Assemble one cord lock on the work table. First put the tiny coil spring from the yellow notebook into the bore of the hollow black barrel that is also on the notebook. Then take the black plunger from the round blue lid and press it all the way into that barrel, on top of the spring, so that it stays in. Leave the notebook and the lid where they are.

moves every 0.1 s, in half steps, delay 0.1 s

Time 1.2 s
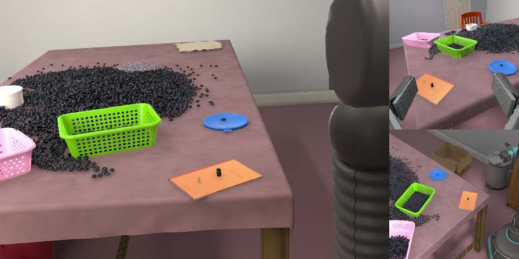C521 R572564485409507540541503591096e559556391

hold
R496502499499498498500
R487504498499496492500
R473510497498492484500
R460516495498488477500
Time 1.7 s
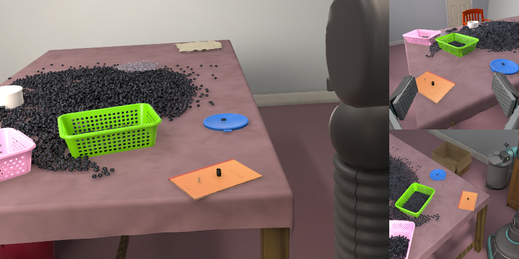C521 R569565485408513537538501593096e559557390

R450520496498486471500
R446520496498486469500
R443520494497484467500
R442522493497484467500
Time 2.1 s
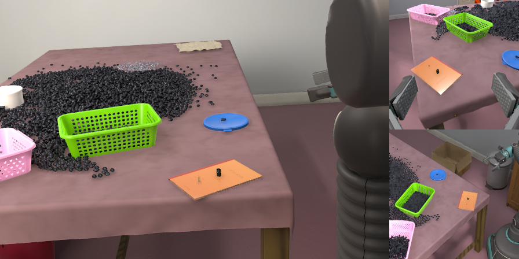C521 R557570484410534527527496596096e560557386

R442522493497484467500
R445522494497484467500
R445522494497484467500
R442522493498484469500
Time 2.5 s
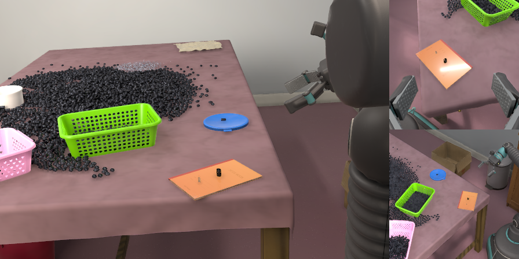C521 R545575482418555515513493599096e564557382

R440524493498484469500
R443524494497484467500
R443524494497484467500
R443522494498484469500
